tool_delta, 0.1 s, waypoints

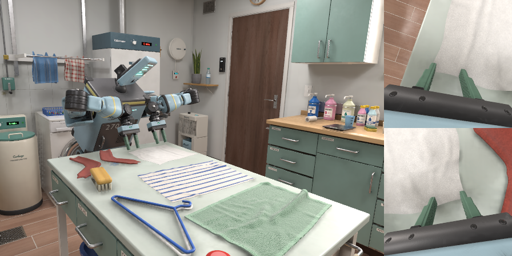R -313 411 1475, 30 91 -29, -68 -1 -73, 50. L -173 409 1617, 32 90 -28, -68 1 -73, 50. Base. Camera 1300, 1 20 98, 100 -3 0

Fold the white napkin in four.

R499500502500500500500 L499500502500500500500 B500500500
